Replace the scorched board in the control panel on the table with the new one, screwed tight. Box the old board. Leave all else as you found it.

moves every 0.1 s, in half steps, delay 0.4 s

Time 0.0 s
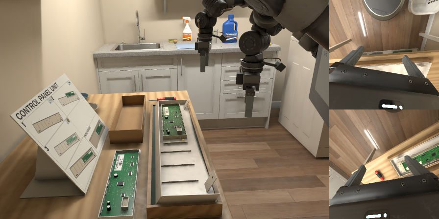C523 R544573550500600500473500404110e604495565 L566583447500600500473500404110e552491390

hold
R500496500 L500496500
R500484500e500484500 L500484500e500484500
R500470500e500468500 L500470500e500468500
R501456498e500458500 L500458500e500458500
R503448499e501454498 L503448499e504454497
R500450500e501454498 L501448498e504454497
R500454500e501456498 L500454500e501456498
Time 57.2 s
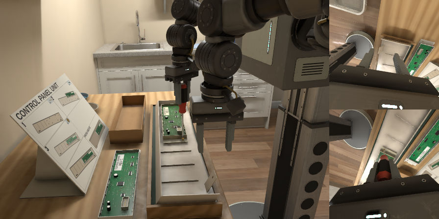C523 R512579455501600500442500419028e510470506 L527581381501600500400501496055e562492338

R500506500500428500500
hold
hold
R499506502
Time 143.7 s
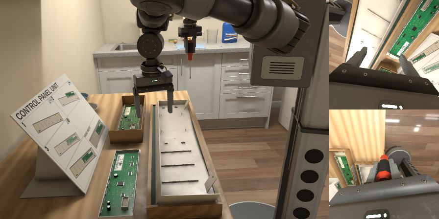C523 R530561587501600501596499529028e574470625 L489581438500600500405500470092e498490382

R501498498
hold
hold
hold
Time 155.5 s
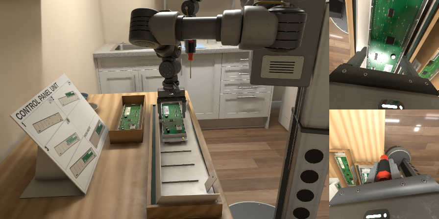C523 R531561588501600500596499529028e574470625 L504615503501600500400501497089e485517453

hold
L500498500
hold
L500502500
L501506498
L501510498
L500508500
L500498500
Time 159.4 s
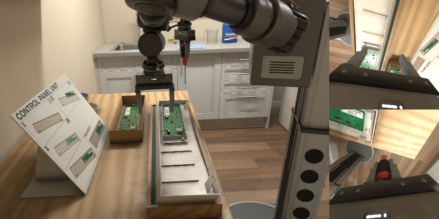C523 R521563567501600500430501571028e556465609 L489581441501600500400501496091e496490384

R482502461497392501500e477492463
R482502461498390499500e477494463
R483502464498392499500e478496461
R483504464498398499500e479496464
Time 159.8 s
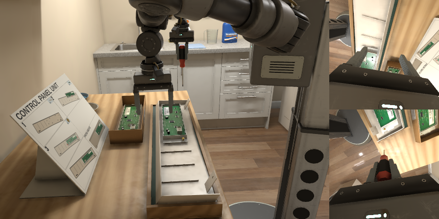C523 R517564559501600501400501497028e550464601 L489581439501600499400501496091e497490383

R483508464499414502500e477500463
R482514461499434502500e474506464
R483522464500464500500e471514464
R486524467
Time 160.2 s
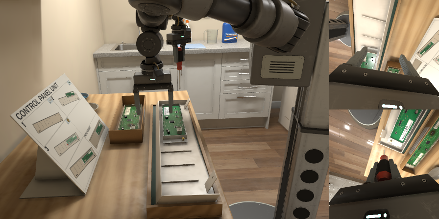C523 R513565550501600500434501425028e545463592 L489581439501600499400501496091e497490383

R492516480500498500500 L500500500
hold
hold
hold
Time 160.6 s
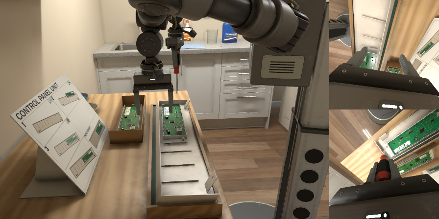C523 R510569542501600500469501405028e539466584 L489581439501600499400501496091e497490383

hold
hold
R500518500
R502536501
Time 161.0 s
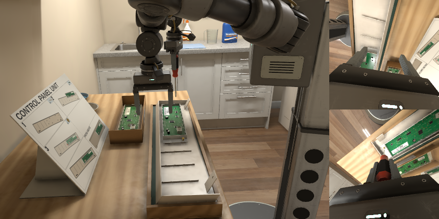C523 R509570540501600500469501405028e539466584 L489581439501600499400501496091e497491383

R502540501
R502532501
R500522500
R500514500500508500500
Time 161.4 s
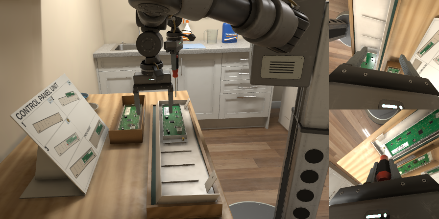C523 R509573540501600500469501405028e537469584 L489581438501600499400501496091e497491383

R500506500500548500500
R500508500499594502500
R499508502500614500500e496516512
R497508501500618500500e495514509
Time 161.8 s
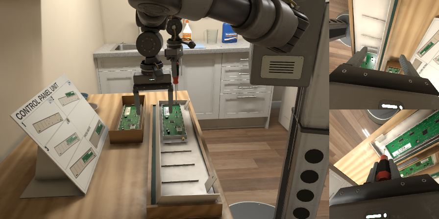C523 R509579540501600500469501405028e535472584 L489581439501600499400501496091e497491383

R499508502500620500500e495518509
R499508502502620501500
R499508502502620501500
R499508502502618501500
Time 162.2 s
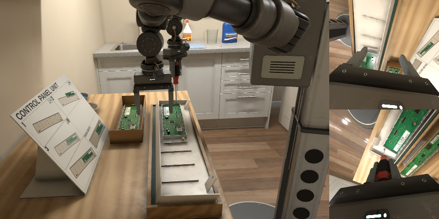C523 R509579540501600500422501437028e534474585 L489581439501600499400501496091e497491383

R499508502500618500500e497516510
R500508504500620500500
R501508503502620501500
R501508503502618501500
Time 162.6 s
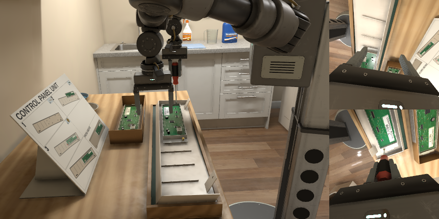C523 R509579540501600500405501532028e533478588 L489581438501600499400501496091e497491383

R499508502503618499500e494516506
R501508503501620498500e495514504
R501508503502620501500
R501508503502620501500
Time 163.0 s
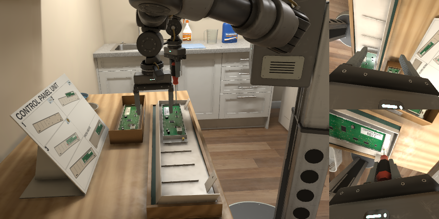C523 R509579540501600500466500594028e533482590 L489581438501600499400501496091e497491383

R501508503501620498500
R501508503501618498500e497516505
R502508501500620500500e497512501
R503508499502620501500
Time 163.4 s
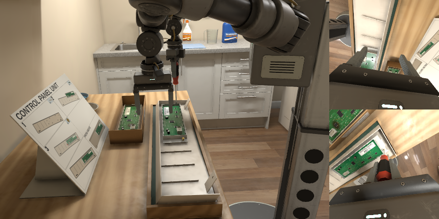C523 R509579541501600500552500586028e532484592 L489581438501600499400501496091e497491383

R503508499502618501500
R500508500500618500500e500498500
R499508502498620499500e502492496
R500508500500620500500
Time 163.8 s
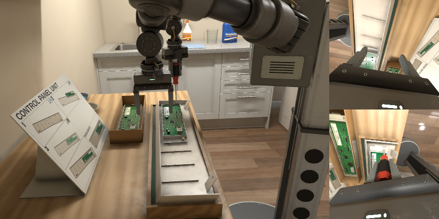C523 R509579541501600500599499513028e532487593 L489581439501600499400501496091e497491383

R501508498500620500500
R500508500500610500500
R500508500500568500500
R500508500498526499500
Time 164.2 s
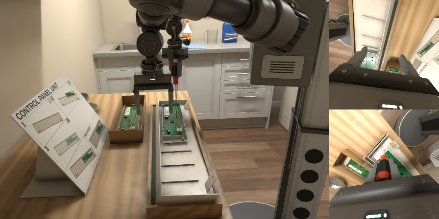C523 R510579541501600500573499431028e532486592 L489581439501600499400501496091e497491383

hold
hold
R500500500e503494499
R500494500500492500500
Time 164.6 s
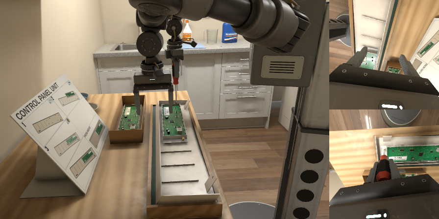C523 R510579540501600500518500402028e531489593 L489581439501600499400501496091e497491383

R500494500500452500500
R502496501498408499500
R502498501498386499500e504486497
R499498502499384502500
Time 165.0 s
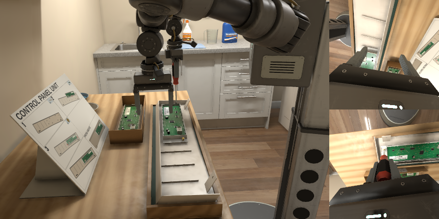C523 R509579540501600500517500402028e531488593 L489581439501600499400501496091e497491383

R499498502499384502500
R500500500498382499500e503484495
R500500500498384499500
R500498500499384502500
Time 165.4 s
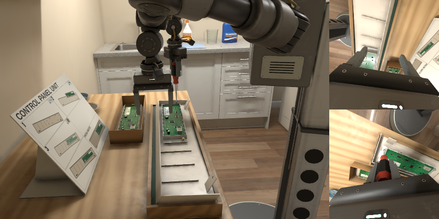C523 R509578541501600500576499435028e532485592 L489581439501600499400501496091e497491383

R499500502499382502500e504486493
R499500502500384500500
R500498500500384500500
R499498497498384499500e502484492
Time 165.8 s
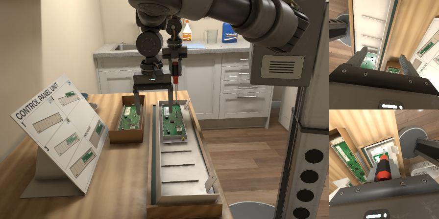C523 R509578541501600500599499517028e533483591 L489581439501600499400501496091e497490383

R500500500498384499500
R500500500497384501500
R500500500497384501500e505486491
R500498500500382500500
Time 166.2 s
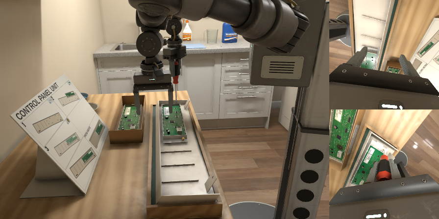C523 R509578541501600500549499587028e533480589 L489581439501600499400501496091e497490383

R501498498500382500500
R501498498497384501500
R501500498498384499500e503484490
R500500500498384499500
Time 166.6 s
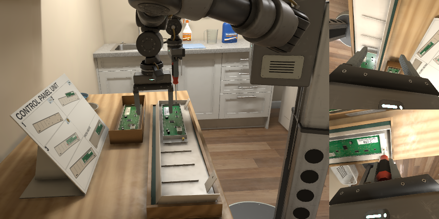C523 R509578541501600500464500593028e534476587 L489581439501600499400501496091e497491383

R500498500498384499500
R503498499497382501500e505484487
R503500499499382502500
R502500501500392500500
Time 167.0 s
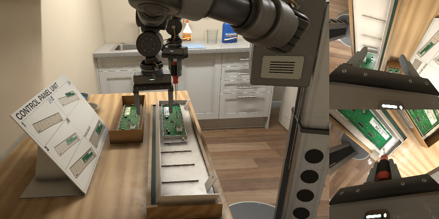C523 R509578540501600500405501531028e534474585 L489581439501600499400501496091e497490383

R500504500500434500500
R500510500500484500500
R500508500500546500500
R499506502500594500500e496514507
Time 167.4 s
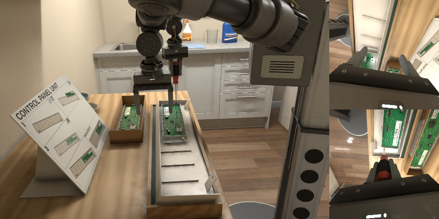C523 R509578540501600500416501446028e535471583 L489581439501600499400501496091e497490383

R499506502500616500500
R499506502500620500500
R499506502500622500500
R499506502500622500500e497516510
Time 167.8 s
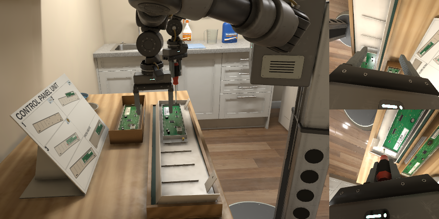C523 R509579540501600500418501442028e534472583 L489581439501600499400501496091e497490383

R500506500502620501500
R500506500502620501500
R499506502500620500500
R501506503500620500500e496516512
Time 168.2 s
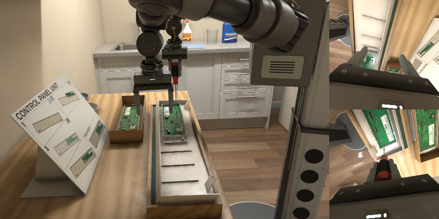C523 R509579540501600500407501537028e534475586 L489581439501600499400501496091e497491383

R501506503500622500500
R501506503502620501500
R502506501502620501500e496516507
R502506501502622501500
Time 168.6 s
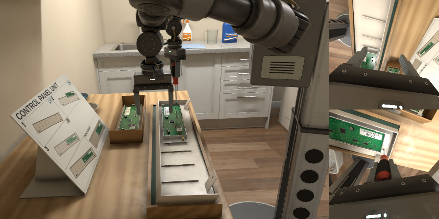C523 R509579541501600500470500595028e533478588 L489581438501600499400501496091e497491383

R500506500500620500500
R499506502500620500500e497518510
R501506503500622500500
R502506501500622500500
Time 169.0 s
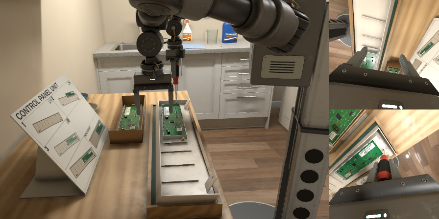C523 R509579541501600500556499583028e533481590 L489581438501600499400501496091e497491383

R500506500503620499500e495514504
R500506500503620499500
R500506500502620501500
R502506501502622501500e495518504
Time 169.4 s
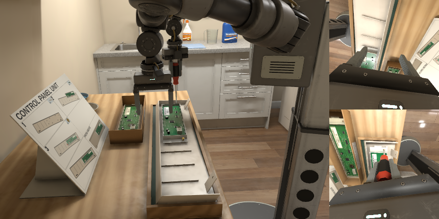C523 R509579541501600500600499508028e532485592 L489581438501600499400501496091e497491383

R500506500500620500500
R500506500500612500500e497514505
R500506500500572500500
R500506500500528500500
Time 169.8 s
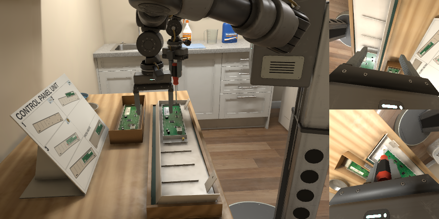C523 R509579540501600500576499435028e531487592 L489581438501600499400501496091e497491383

hold
hold
hold
R501500503
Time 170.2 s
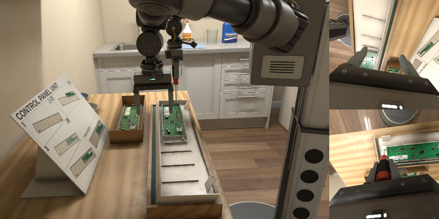C523 R510579540501600500511500401028e531489593 L489581439501600499400501496091e497491383

R501494503498492499500
R500494500498452499500
R500496500500408500500
R502498501499386502500e504482493
R502498501499382502500
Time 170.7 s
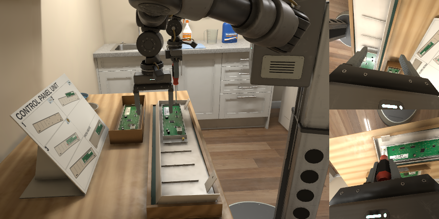C523 R510579541501600500511500401028e531489593 L489581439501600499400501496091e497491383

R499498502500382500500
R499500502498382499500e502488492
R500500500498382499500
R500500500499382502500
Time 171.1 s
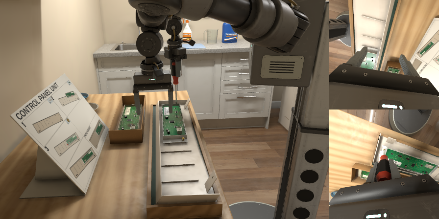C523 R510578541501600500572499431028e532486593 L489581439501600499400501496091e497490383

R500500500499382502500e502486492
R500498500500382500500
R500498500498382499500
R497500501498382499500e504486493
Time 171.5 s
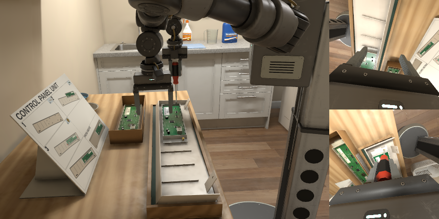C523 R509578541501600500599499513028e532483592 L489581439501600499400501496091e497491383

R498500499497382501500
R500498500499382502500
R500498500499382502500e504482488
R500500500500382500500
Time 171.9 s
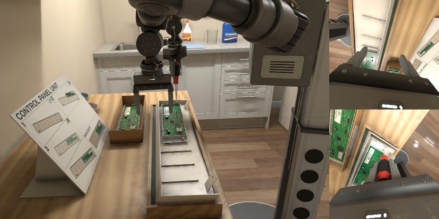C523 R509579541501600500552499585028e533480590 L489581439501600499400501496091e497491383

R501500498498382499500
R501498498498382499500
R501498498498380499500e504482488
R503500499498382499500
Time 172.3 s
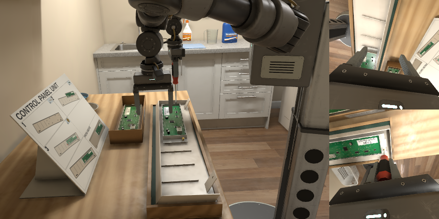C523 R509579541501600500466500594028e534477588 L489581439501600499400501496091e497490383

R501498498497382501500
R500498500499380502500e504484488
R502500501500382500500
R502500501498390499500
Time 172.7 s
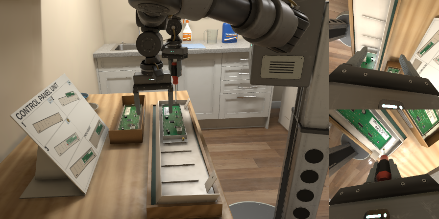C523 R509579540501600500405501532028e534474585 L489581439501600499400501496091e497490383

R500504500498432499500
R500510500500486500500
R500508500502546501500e496506498
R500506500502594501500e497510505
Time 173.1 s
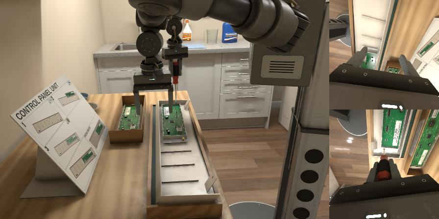C523 R509579540501600500416501446028e535471584 L489581439501600499400501496091e497490383

R499506502502614501500
R499506502500620500500
R498506504500622500500e496516512
R499506502500622500500
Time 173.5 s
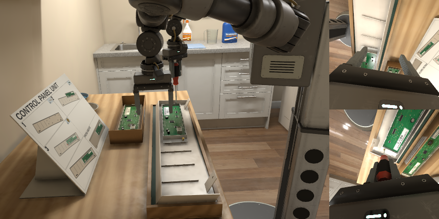C523 R509579540501600500418501443028e534472583 L489581439501600499400501496091e497491383

R499506502502622501500
R499506502503620499500
R501506503501620498500e495516509
R501506503502620501500
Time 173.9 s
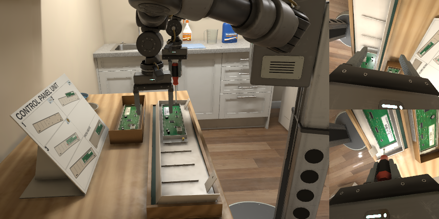C523 R509579540501600500403501525028e534475586 L489581439501600499400501496091e497491383

R504506502502622501500
R501506503502620501500
R501506503501620498500e496516507
R502506501501620498500
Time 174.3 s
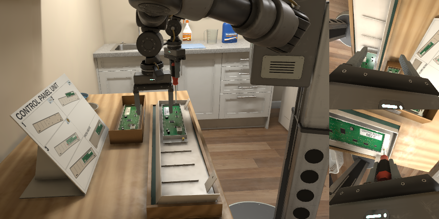C523 R509579540501600500460501591028e533478588 L489581438501600499400501496091e497490383

R502506501502620501500
R502506501500622500500e498516508
R502506501500622500500
R503506499500620500500
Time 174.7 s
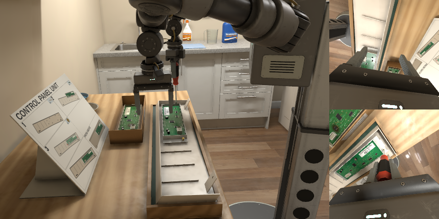C523 R509579541501600500547500588028e532481590 L489581439501600499400501496091e497490383

R503506499500620500500
R500506500501620498500e496516507
R500506500500620500500
R501506498500620500500
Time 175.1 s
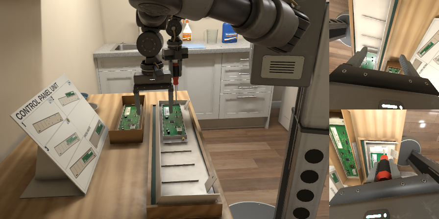C523 R509579541501600500598499519028e532484591 L489581439501600499400501496091e497491383

R500506500500622500500e498514504
R500506500500614500500
R500506500500572500500
hold
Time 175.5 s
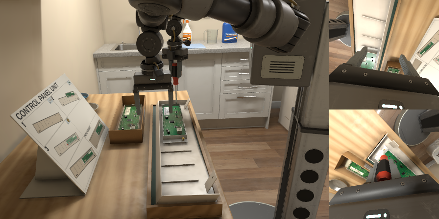C523 R510579541501600500569500427028e531488593 L489581438501600499400501496091e497490383

hold
hold
R500500500500502500500
R500494500500494500500
